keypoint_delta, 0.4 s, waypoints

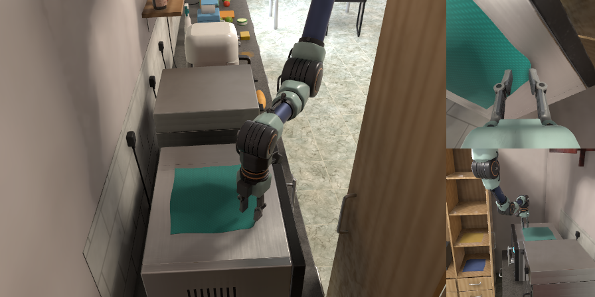R 38 733 699, -6 100 5, 77 8 -64, 32. Base. Camera 1859, -3 61 80, 100 5 0

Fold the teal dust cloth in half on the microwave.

R507512494500500501500500501 B500500500
